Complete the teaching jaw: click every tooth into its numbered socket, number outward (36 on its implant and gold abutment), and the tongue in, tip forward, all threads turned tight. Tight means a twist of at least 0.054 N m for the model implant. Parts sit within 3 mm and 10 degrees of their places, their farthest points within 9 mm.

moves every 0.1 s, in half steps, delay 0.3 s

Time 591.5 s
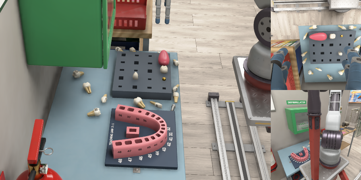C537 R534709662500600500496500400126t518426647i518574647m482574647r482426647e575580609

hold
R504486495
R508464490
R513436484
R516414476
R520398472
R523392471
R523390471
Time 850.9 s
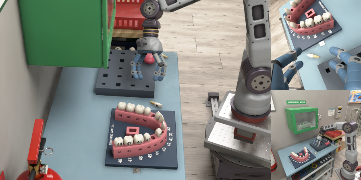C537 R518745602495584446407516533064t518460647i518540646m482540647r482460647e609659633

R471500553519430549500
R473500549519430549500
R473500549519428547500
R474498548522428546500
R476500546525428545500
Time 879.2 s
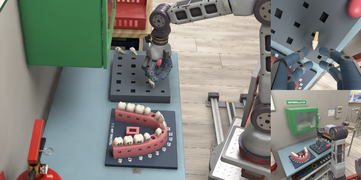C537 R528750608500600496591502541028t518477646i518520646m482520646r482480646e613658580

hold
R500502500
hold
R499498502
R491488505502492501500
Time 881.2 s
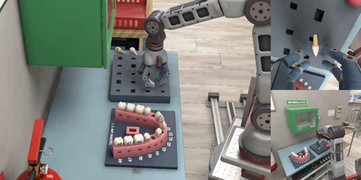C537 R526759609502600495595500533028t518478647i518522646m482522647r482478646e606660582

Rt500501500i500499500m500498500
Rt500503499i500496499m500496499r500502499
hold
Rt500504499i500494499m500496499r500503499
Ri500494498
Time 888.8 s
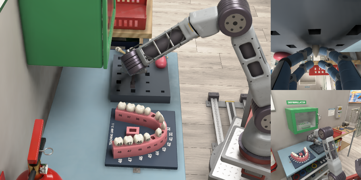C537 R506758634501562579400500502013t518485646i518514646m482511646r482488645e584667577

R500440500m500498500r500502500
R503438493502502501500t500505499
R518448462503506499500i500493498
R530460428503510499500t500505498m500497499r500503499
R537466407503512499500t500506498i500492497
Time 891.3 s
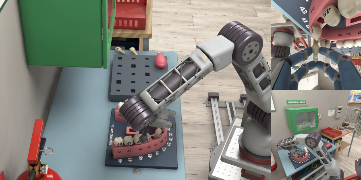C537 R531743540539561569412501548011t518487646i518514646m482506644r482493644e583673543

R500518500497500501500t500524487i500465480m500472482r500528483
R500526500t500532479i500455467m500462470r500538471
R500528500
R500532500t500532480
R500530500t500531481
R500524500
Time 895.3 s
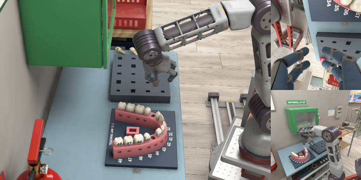C537 R532732591526583549404526505029t519477646i518522647m482522646r482477647e609659571

R503502623477464499500
R503506623477464499500
R504510621478466500500
R504516621480466502500
R505520619480464502500
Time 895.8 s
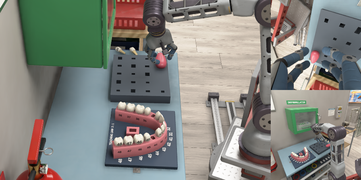C537 R533733623515593533408526470029t519477646i518523647m482522646r482477647e612658579

R504526616481464503500
R503538612483464504500
R505550608484466506500
R505564602484468506500
R505570593487470505500
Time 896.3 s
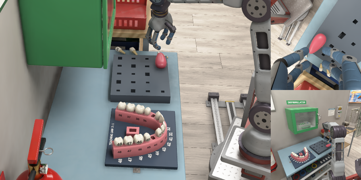C537 R533738655505598517423515438029t519477646i518523647m482522646r482477647e605661592

R503568581489474506500
R502562564493480506500
R502552538497488503500
R500534515499494502500
R500516504
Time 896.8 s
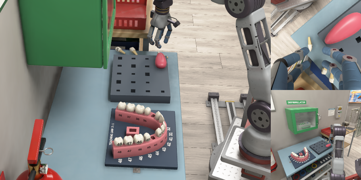C537 R534755680497600504442501418029t519477646i518522647m482522646r482477647e597670611

hold
hold
hold
hold
R500510500500502500500
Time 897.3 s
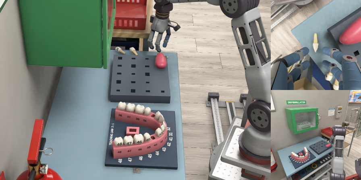C537 R534762683496600503446500416029t519477646i518523647m482522646r482477647e596671613

R500522500
R500528500
R500528500t500501500i500498500m500499500r500502500
R500526500t500505500i500495500m500496500r500505500
R500524500t500508500i500492500m500492500r500509500
R500516500t500510500i500495500m500490500r500505500
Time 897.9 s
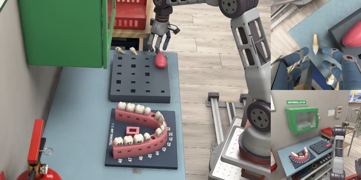C537 R534767683496600503445500417029t519477646i518522647m482522646r482478647e595672614

R500508500t500504500i500495500m500496500r500505500
Rt500504500i500495500m500496500r500505500
Rt500501499i500495499m500498499r500505499
Rt500502499
Rt500504499i500494498m500497499r500504499
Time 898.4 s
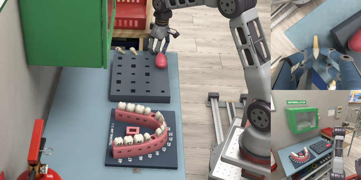C537 R534770683496600503445500417014t519486647i518516647m482514646r482486647e594672615

hold
R500500500r500502499
R500496500
R500474500
R501448498498502499500
R497422492496516500500
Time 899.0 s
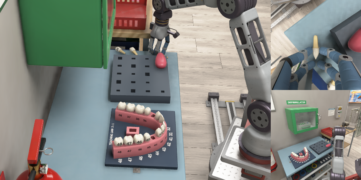C537 R534770683496600503445500417013t519486647i518515647m482510645r482491645e594672615

R494412482491534501500
R490430468483558499500
R488462456477578497500
R487482449477586493500
R488490445476588490500
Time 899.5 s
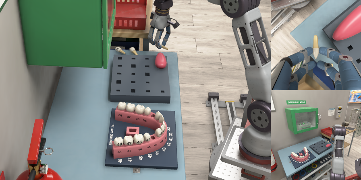C537 R533753680496600499431496428013t519486647i518515647m482510645r482492645e597670611

R488496445475588487500
R489498443475588483500
R489500439474586478500
R489502437475586477500
R488502434477584473500
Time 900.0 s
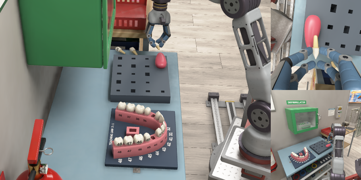C537 R530749665496598480400497501013t519486647i518515647m482510645r482492645e596670610

R486500434476584470500
R485500433475584466500
R483498432476582464500
R482498430478580460500
R480498429476578458500
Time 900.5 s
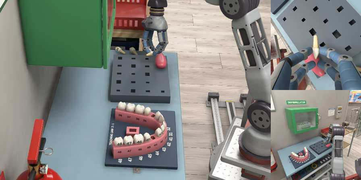C537 R527749647498592461432527569013t519486647i518515647m482510645r482492645e594669608

R477496430475576455500
R475496431477574451500
R472496432477572447500
R472496432475572444500
R469496433476570442500
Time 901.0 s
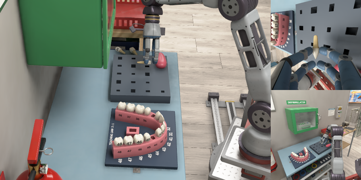C537 R521748628498583444508556583013t519486647i518515647m482510645r482492645e592669605

R467498434477566441500
R465502438479564437500
R464504440477562436500
R465506444479556437500
R468512452481548442500
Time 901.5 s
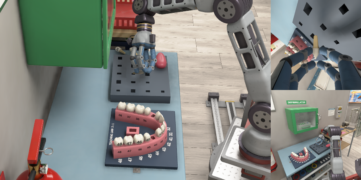C537 R513747609499570429579543542013t519486647i518515647m482510645r482492645e586671603

R479520467486532460500
R490524483493516480500
R496516494497506492500
hold
hold
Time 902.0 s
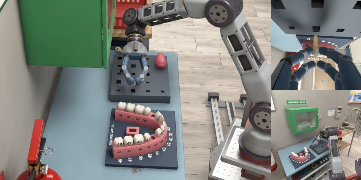C537 R506750597500559419600502501013t519486647i518515647m482510645r482492645e580675603

hold
hold
R499508502
R498514504
R500518504
R500516506
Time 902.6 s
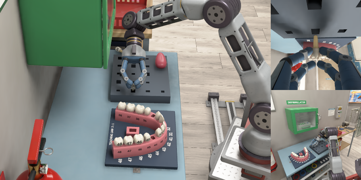C537 R505751596499558419600500499013t519486647i518515647m482510645r482492645e579675603

R499510508
R500504511
R502500512
R500498511
R499496513
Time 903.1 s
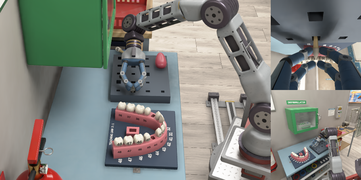C537 R505755598500558419600500499013t519486647i518515647m482510645r482492645e578677605

R499494517
R500496520
R501498518
R502500512
R500500504
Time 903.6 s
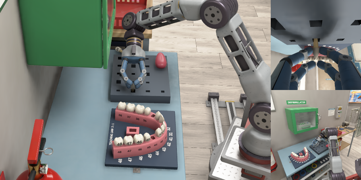C537 R505754602499558419600500499012t519486647i518515647m482510645r482492645e578677607

hold
hold
R501476498
R504452491t500504498i500496499
R513434473500502500500
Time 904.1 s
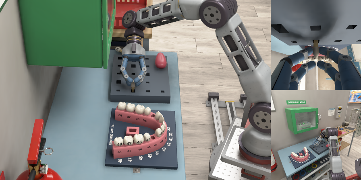C537 R505754604499558419600500499012t519487647i518514647m482510645r482492645e578678608

R523428451
R532430429497502501500
R538442414496504500500
R544462404494504500500
R547480396496504500500
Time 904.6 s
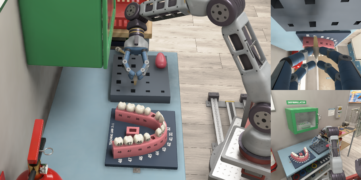C537 R509739596498558419600500498012t519487646i518515647m482510645r482492645e587670599

R546492394496504500500
R549498393496504500500
R548504394494504500500
R547512398
R538530414496502500500
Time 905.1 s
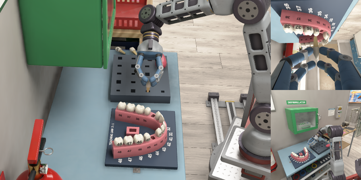C537 R521732569495555416600500494012t519487646i518515647m482510645r482492645e605660584

R529546436
R516550468497502501500
R506544492
R500526500
hold
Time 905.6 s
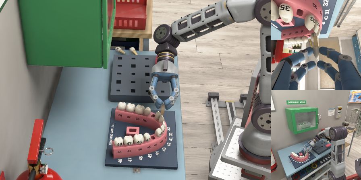C537 R532739547493552415600500492012t519487646i518515647m482510645r482492645e613658578

R500502500
hold
R499500502
R498498504493498495500
R497500507489496491500
R498512506490498494500
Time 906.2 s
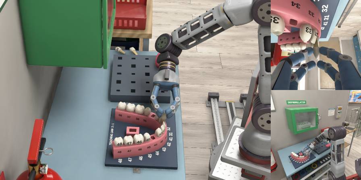C537 R532744546492551414600500491012t519487646i518515647m482510645r482492645e611658578

R499524502
R500528500t500502499i500494498
R500526500
R500518500
hold
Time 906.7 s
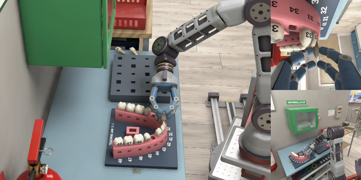C537 R531747547496546411600496493012t519487646i518515647m482510645r482492645e605660581

hold
hold
R500508500t500502499i500498499
R500516500t500501500i500500501
R502514501498500499500t500499500i500501500m500501500r500499500
R501506503496500498500i500501500
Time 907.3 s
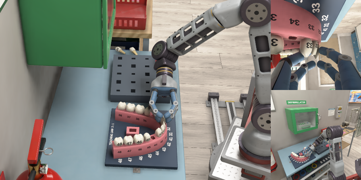C537 R531750547496546411600496493012t519486646i518514647m482510645r482492645e603661581

R501504503496500498500t500500499i500501499m500502500r500498500
Rt500500499m500502500r500498500
Rt500496499i500504499m500506500r500494500
Ri500504500m500507501r500492501
Rt501496500i500503500m500506501r500493501
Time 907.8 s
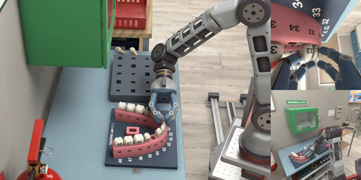C537 R531752547496544410600496493017t518483647i518516647m482511645r482490645e601661582

R499490502t500498500i500496500m500498501r500502501
R499468502t500499501m500497501r500503501
R498452499506498500500t500499501i500495500
R500452494518494503500t500499500i500495500m500495500r500504500
R503464488529488503500i500495500m500495500r500505500
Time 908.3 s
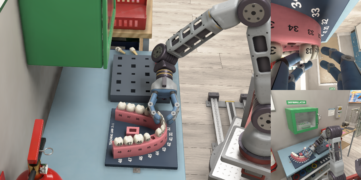C537 R531751547496544411600495493023t519479646i518518647m482516646r482485646e603661582

R501484487537484505500i500495500m500495500
R501504487535482504500i500495500m500495500r500505500
R502520490527486503500i500495500m500495500r500505500
R500522494518490503500i500495500m500495500r500505500
R499516497508496501500t500503499i500495498m500495498r500505498
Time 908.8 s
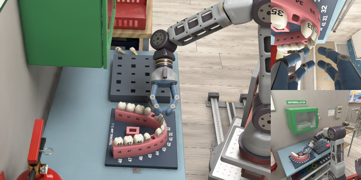C537 R532743546502564423600499502016t518478646i518511647m482510647r482490646e612658576

R500510500t500517494i500478488m500477487r500522487
R500512500t500502500i500498500m500497499r500503499
R500514500t500500502i500504502
R497518501t500499503m500499500r500501501
R498514499i500501500
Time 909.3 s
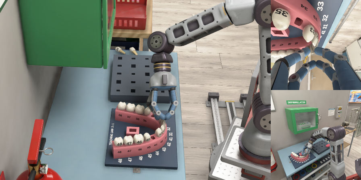C537 R533747545506572431600499508000t518488643i518502644m482505646r482495646e611658576

R498510499t500505500
R498508499t500505500i500498499
Rt500508497i500486494m500486494r500515493
Rt500522488i500463477m500465477r500536476
Rt500535475i500449455m500452455r500549454
